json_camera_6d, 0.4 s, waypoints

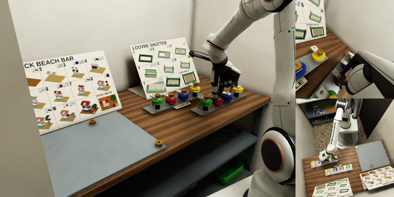R 339 -22 1104, 0 91 42, 67 -32 67, 15, tips 20 41 177, 23 91 179, 9 63 99, -14 59 89, -31 58 80. Base. Camera 1330, -1 -91 -41
{"arm": {"position": [0.339, -0.022, 1.104], "rotation": [-0.744, -0.280, 0.606, 0.668, -0.316, 0.674], "gripper": 0.015, "thumb": [0.020, 0.041, 0.177], "index": [0.023, 0.091, 0.179], "middle": [0.009, 0.063, 0.099], "ring": [-0.014, 0.059, 0.089], "little": [-0.031, 0.058, 0.080]}, "base": [0.000, 0.000, 0.000]}

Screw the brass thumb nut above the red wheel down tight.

{"arm": {"position": [0.339, -0.023, 1.103], "rotation": [-0.751, -0.275, 0.601, 0.661, -0.323, 0.678], "gripper": 0.001, "thumb": [0.002, 0.051, 0.176], "index": [0.040, 0.081, 0.178], "middle": [0.009, 0.063, 0.099], "ring": [-0.014, 0.059, 0.088], "little": [-0.030, 0.058, 0.080]}, "base": [0.000, 0.000, 0.000]}
